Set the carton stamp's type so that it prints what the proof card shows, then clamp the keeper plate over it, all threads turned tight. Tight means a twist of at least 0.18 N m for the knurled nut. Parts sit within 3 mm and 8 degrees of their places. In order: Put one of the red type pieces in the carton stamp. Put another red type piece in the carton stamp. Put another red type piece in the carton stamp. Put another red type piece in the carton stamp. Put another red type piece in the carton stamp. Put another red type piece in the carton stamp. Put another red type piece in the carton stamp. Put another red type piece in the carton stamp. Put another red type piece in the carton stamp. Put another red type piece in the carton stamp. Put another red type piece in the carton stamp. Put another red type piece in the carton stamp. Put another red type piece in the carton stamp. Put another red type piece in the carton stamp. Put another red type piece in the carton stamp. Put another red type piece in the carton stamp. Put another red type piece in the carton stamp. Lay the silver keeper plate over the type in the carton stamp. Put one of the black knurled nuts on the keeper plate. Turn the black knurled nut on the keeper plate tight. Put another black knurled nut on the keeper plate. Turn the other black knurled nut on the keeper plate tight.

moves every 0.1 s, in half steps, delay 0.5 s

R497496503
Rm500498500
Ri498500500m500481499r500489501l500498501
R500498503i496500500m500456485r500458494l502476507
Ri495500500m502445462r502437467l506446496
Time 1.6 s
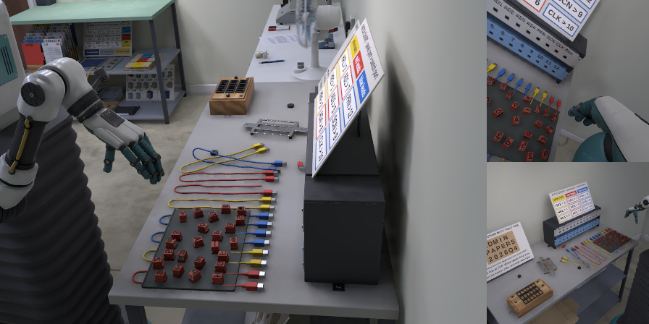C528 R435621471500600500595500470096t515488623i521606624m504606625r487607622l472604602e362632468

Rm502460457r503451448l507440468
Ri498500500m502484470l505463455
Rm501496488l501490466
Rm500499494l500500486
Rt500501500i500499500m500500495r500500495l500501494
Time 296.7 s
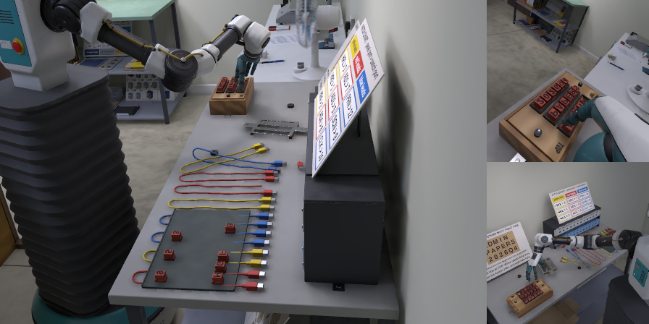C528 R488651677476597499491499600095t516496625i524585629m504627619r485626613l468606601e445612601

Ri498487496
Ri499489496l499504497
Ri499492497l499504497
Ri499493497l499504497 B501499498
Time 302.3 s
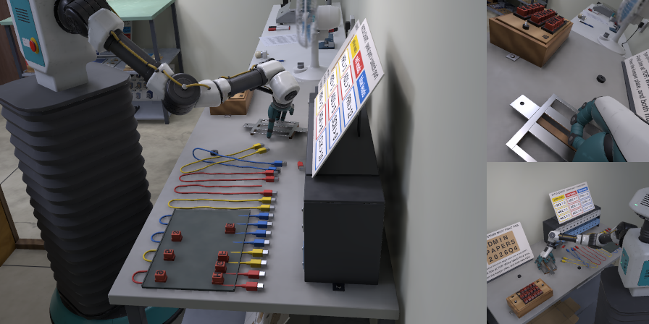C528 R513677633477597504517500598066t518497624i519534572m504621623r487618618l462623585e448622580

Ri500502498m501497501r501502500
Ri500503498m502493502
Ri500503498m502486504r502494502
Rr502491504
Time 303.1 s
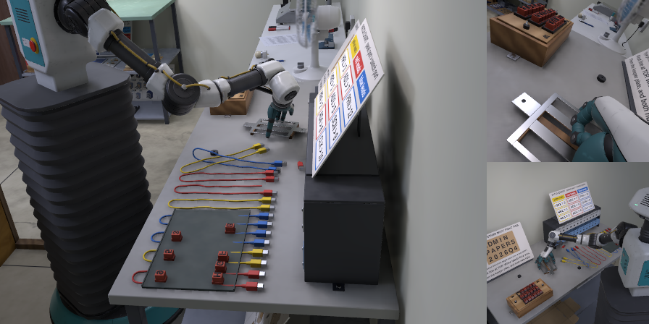C528 R513677632477597504517500598066t521501625i520541564m504622622r487619617l462623585e448622580

Rt497513499m500492502r499496501
Rt498519500m499488503r499495502
Rm499486504r499493502
Rm501486504r500491503
Rt498518500m502486504r502489504
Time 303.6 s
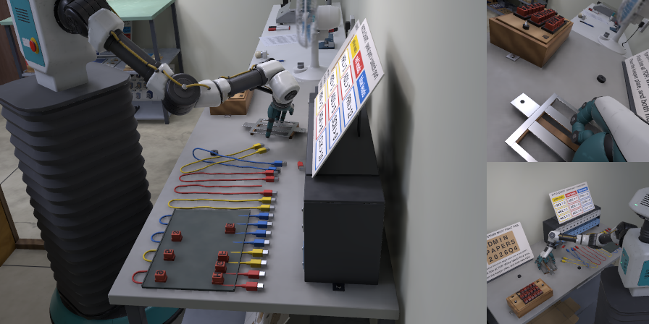C528 R513677633477597504517500598067t521499625i520542564m504619623r487616619l462623585e448622580

R497496500m504486504r503488504
Rm505486504r504488504
hold
hold
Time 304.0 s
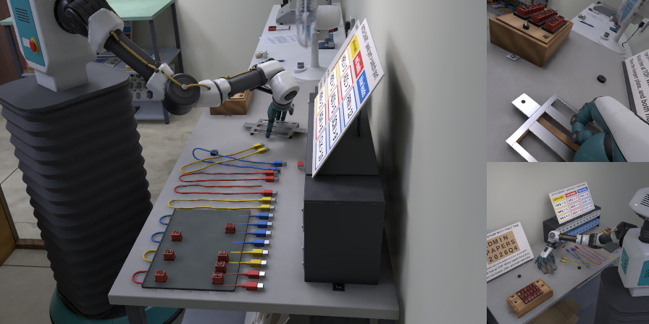C528 R513677633477597504517500598067t521499624i520542564m502619623r485616618l462623585e448622580

hold
R497472500
R497442500
R497404500
R496382502502502501500
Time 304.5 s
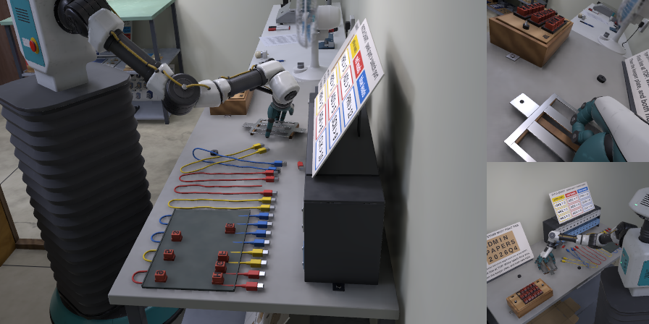C528 R513677633477597504518500598067t522498624i520542564m505619623r488615619l462623585e448622580

R496388505502510501500
R494416510500522500500
R490452521500544500500
R488480529500564500500
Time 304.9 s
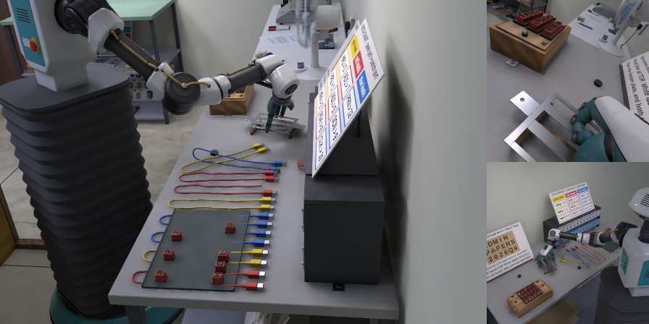C528 R513668633477597504518500598067t522498624i520542564m506619623r488615619l462623585e448619575

R483494536500574500500
R483496538502576501500
R482496540503578500500
R484496541501580498500
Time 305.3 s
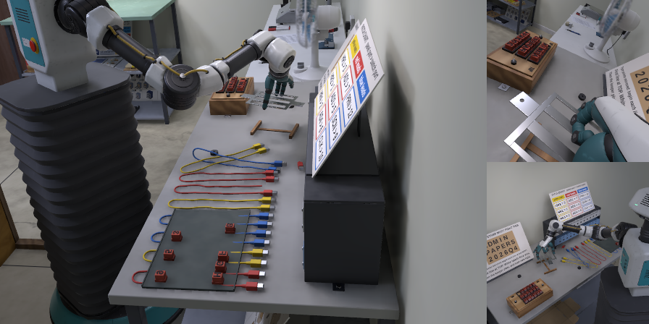C528 R512651634478597507528500596067t522498624i520542563m506619623r488615619l462623585e450612568

R484496541500582500500
R485496542500584500500
R485498542500582500500
R482498543497578500500
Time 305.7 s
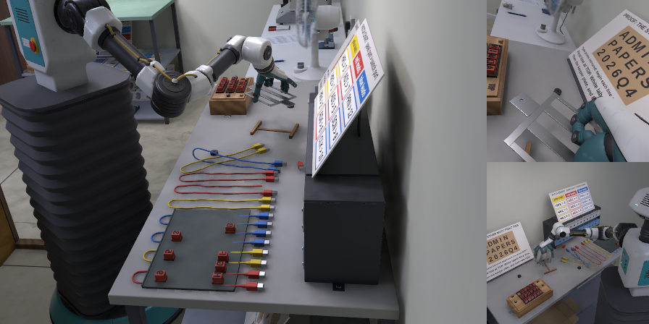C528 R510651642485597518576500565067t522498624i520542563m506618623r488615619l462623585e442617562

R483498536497564500500
R487498528499546502500
R493498515499526502500
R496496505
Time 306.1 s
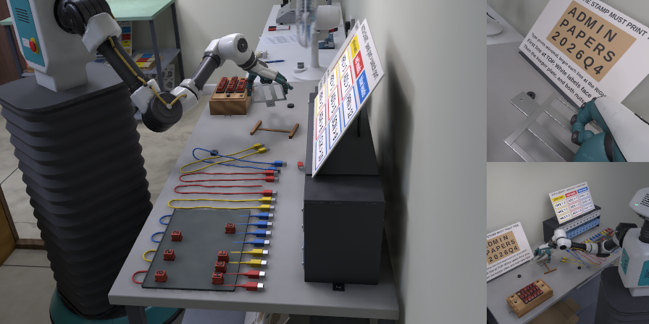C528 R508650649496597524598499519067t522498624i520542563m506618623r488615619l462623585e433634578

hold
hold
hold
B500501502
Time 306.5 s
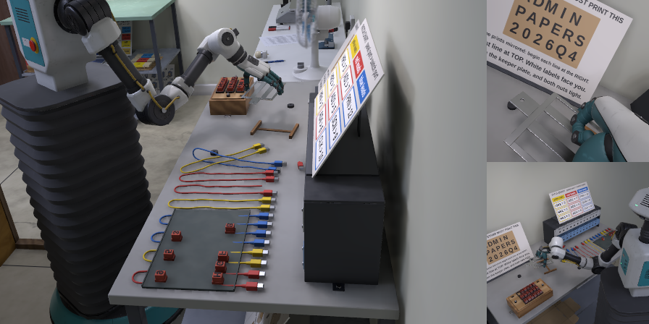C528 R506650656506597524598500479067t522498624i520542563m506618623r488615619l462623585e423643607

B500507512
B500518528
R493494505498500499500 B499528544
B498536556
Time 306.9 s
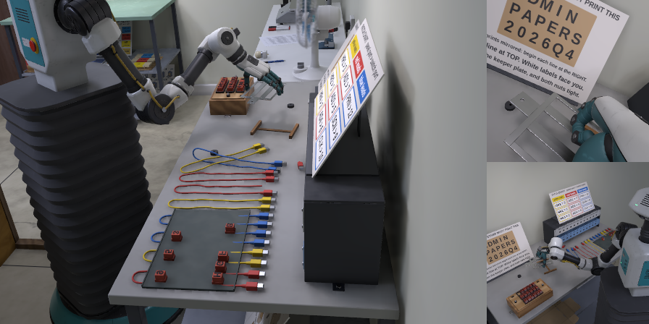C528 R506651656506597523597500477067t522498624i520542563m506618623r488615619l462623585e422643610

B498538560
B498534554
B499527544
B499517528
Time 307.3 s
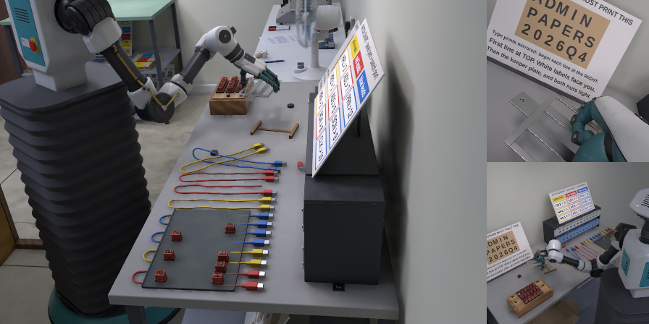C528 R501651667504597524598500482067t522498624i520542563m506618623r488615619l462623585e420643615

R505498494
hold
hold
hold
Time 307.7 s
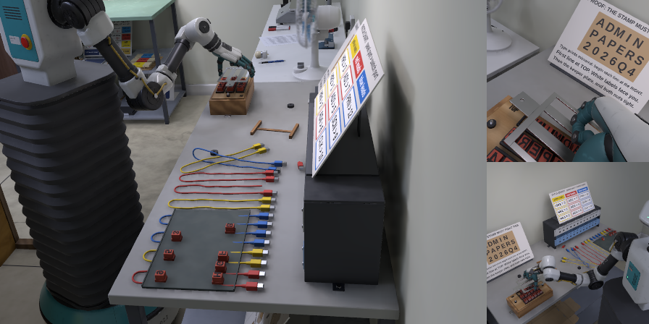C528 R480650703501597523600499499067t522498624i520542563m506618623r488615619l462623585e410643637

hold
hold
hold
hold
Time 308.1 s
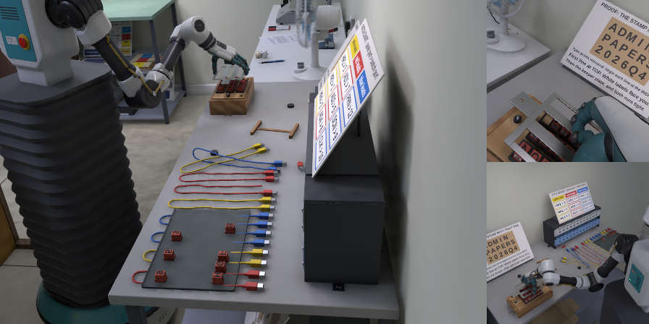C528 R477651708500597523600500502067t522498624i520542563m506618623r488615619l462623585e407643642

hold
hold
hold
R497516500494496500500
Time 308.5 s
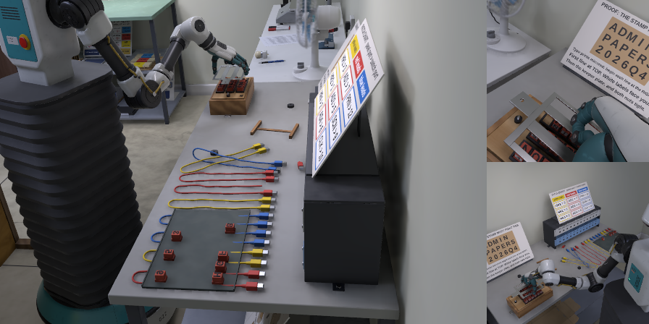C528 R476650708500597523600500502067t522498624i520542563m506618623r488615619l462623585e407643642

R500534500490492502500
R500538500
R500526500
R497512497
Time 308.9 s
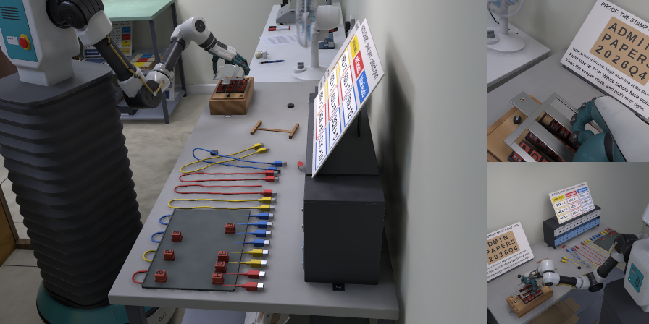C528 R477651708500597523600500502067t522498624i520542563m506618623r488615619l462623585e407643642

hold
hold
R497496500
hold
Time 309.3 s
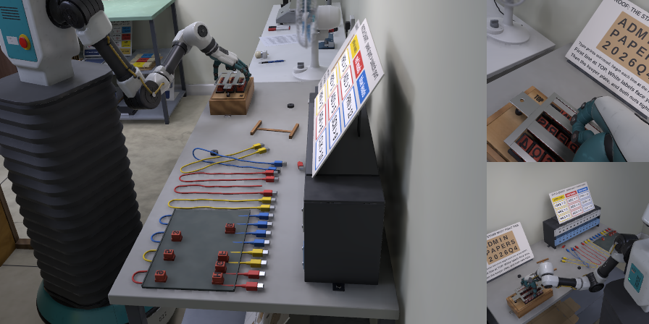C528 R477658708498598519600501506067t522498624i520542563m506618623r488615619l462623585e406644641

hold
R497498500500498500500
hold
R498500499
R498500499498500499500
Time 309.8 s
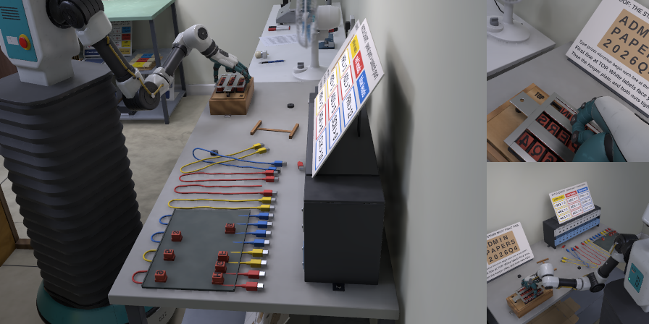C528 R477659708498598519600501506067t522498624i520542563m506618623r488615619l462623585e406644641

R497504500
R497504500
hold
hold
